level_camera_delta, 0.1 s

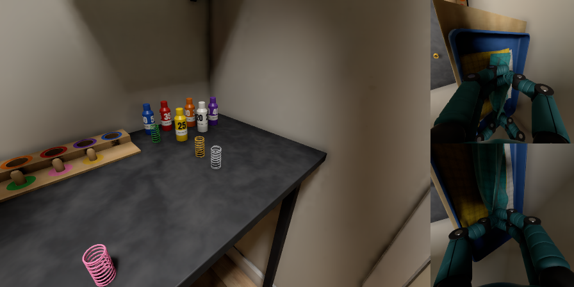R -60 -277 494, -43 78 46, -52 -63 58, 0, tips 0 -15 142, 12 -4 142, -12 -5 144. L -154 -272 400, -42 78 47, -52 -63 58, 0, tips 0 13 143, 12 3 143, -12 2 145. Base. Head -14 29. Camera 233, 0 48 88, 100 0 0

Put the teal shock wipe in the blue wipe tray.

R503504497499500499500t500522489i500486492m500482488 L503503497498500499500t500475486i500514492m500521487 B500500500
